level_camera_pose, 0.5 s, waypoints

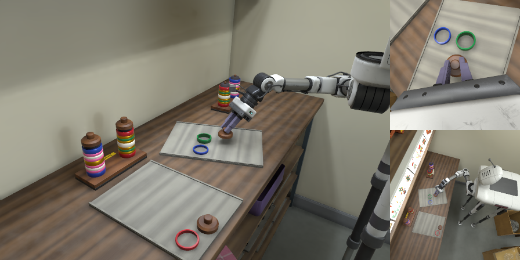R 136 516 988, -60 77 -21, -33 1 95, 22. Base. Camera 588, 1 47 88, 100 -3 0
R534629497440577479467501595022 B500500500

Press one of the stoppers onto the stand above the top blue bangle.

R538609518438577486479501598012
